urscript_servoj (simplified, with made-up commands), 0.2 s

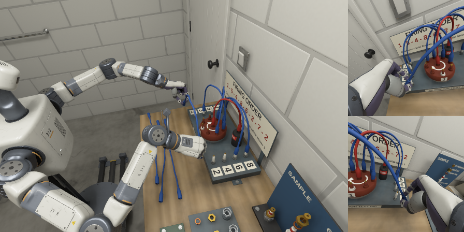R joints 68 40 -50 95 34 -81 71, 701 -231 979, 32 20 -92, 87 -45 21, 3, tips 16 34 123, 16 59 125, 7 45 62, -10 43 56, -22 42 51. L joints 96 27 -86 82 55 -66 79, 725 71 1002, 23 -27 -94, -96 -22 -17, 4, tips 16 -33 124, 16 -58 125, 7 -45 63, -10 -43 56, -22 -42 50. Torso joints 583. Base. Camera 552 -660 1580, 11 74 -67, 97 -24 -10
right: servoj([1.1942, 0.6944, -0.8699, 1.6616, 0.5976, -1.4218, 1.2350])
right: rq_move(247)
right: set_thumb([0.016, 0.034, 0.123])
right: set_index([0.016, 0.059, 0.125])
right: set_middle([0.007, 0.045, 0.062])
right: set_ring([-0.010, 0.043, 0.056])
right: set_little([-0.022, 0.042, 0.051])
left: servoj([1.6819, 0.4737, -1.5054, 1.4274, 0.9611, -1.1461, 1.3830])
left: rq_move(246)
left: set_thumb([0.016, -0.033, 0.124])
left: set_index([0.016, -0.058, 0.125])
left: set_middle([0.007, -0.045, 0.063])
left: set_ring([-0.010, -0.043, 0.056])
left: set_little([-0.022, -0.042, 0.050])
set_torso([0.583])
set_base([0.000, 0.000, 0.0000])

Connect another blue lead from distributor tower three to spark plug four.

right: servoj([1.2019, 0.6609, -0.8397, 1.5493, 0.5982, -1.3183, 1.3263])
right: rq_move(255)
right: set_thumb([0.018, 0.047, 0.119])
right: set_index([0.018, 0.045, 0.120])
right: set_little([-0.021, 0.042, 0.051])
left: servoj([1.6472, 0.3941, -1.4493, 1.2898, 0.9550, -1.0632, 1.4628])
left: rq_move(255)
left: set_thumb([0.018, -0.051, 0.118])
left: set_index([0.019, -0.040, 0.119])
left: set_ring([-0.010, -0.042, 0.056])
left: set_little([-0.021, -0.042, 0.051])
set_torso([0.582])
set_base([0.000, 0.000, 0.0001])
